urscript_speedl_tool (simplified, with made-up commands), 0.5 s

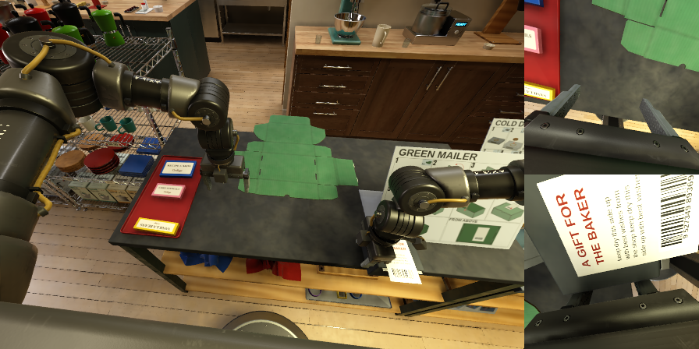R 302 626 224, 0 100 0, -8 0 -100, 60. L -104 517 384, 0 100 0, 100 0 -10, 106. Base. Camera 655, 0 77 64, 100 0 0

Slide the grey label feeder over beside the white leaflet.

right: speedl(in_tool([0.121, 0.000, 0.000, 0.00, 0.00, 0.00]), a=5)
right: rq_move(116)
left: speedl(in_tool([0.000, 0.000, 0.000, 0.00, 0.00, 0.00]), a=5)
left: rq_move(9)
set_base([0.000, 0.000, 0.000])
